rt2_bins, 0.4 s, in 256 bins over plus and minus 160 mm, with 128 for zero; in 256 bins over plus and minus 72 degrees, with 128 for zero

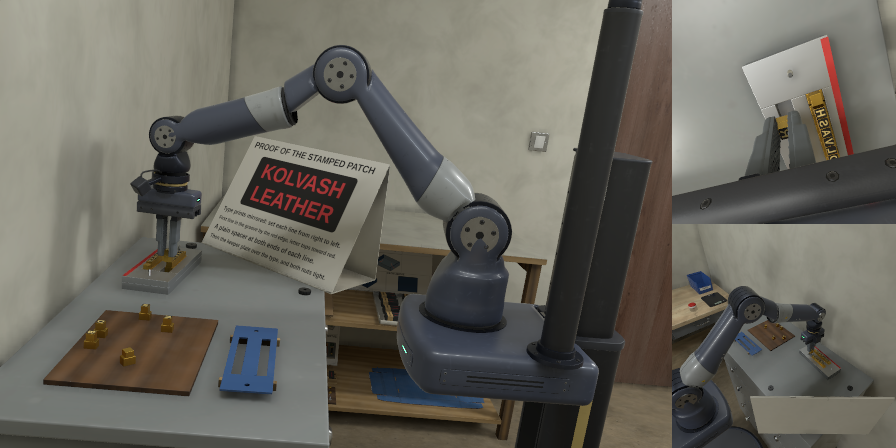R 646 -76 1019, 0 0 -100, 99 -13 0, 11. Base. Camera 377 1059 1379, -5 -97 -23, -99 2 11

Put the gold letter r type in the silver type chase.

0 129 124 126 128 128 131 239 128 128 128
